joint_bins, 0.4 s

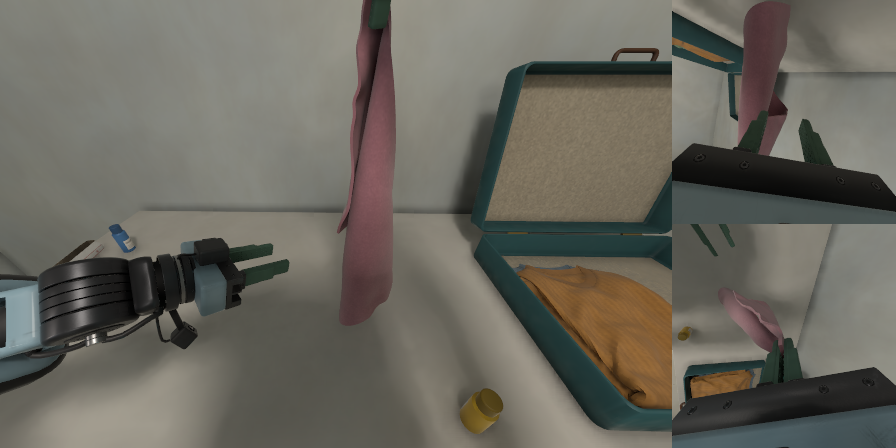R joints 159 1 -73 42 -89 110 108, 556 -46 578, 44 7 -89, 80 42 43, 3. L joints 93 62 -64 137 -133 36 40, 485 107 260, 62 -72 -30, 75 66 -1, 44. Torso joints 400. Base. Head 0 34. Camera 205 0 522, 83 0 -56, 0 -100 0

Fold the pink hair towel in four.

127 129 129 127 128 125 141 0 132 122 133 130 128 137 133 96 128 128 128 128 128 128
